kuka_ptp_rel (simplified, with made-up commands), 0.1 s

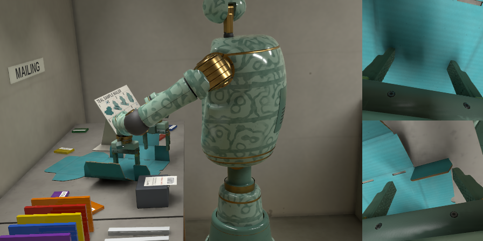R joints 63 22 -86 100 94 -105 22, 387 -57 69, 0 0 -100, -100 2 0, 97. L joints 60 16 -81 72 89 -96 -5, 476 77 15, 0 0 -100, 100 -2 0, 90. Torso joints 433. Base. Camera -268 1458 634, 32 -91 -26, -95 -32 -5

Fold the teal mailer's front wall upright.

R: PTP_REL {A1 -0.82, A2 0.38, A3 -0.45, A4 0.53, A5 -1.37, A6 0.51, A7 -0.34}
L: PTP_REL {A1 0.03, A2 0.02, A3 0.00, A4 0.07, A5 0.05, A6 -0.05, A7 0.05}
L: GRIP(90.0)
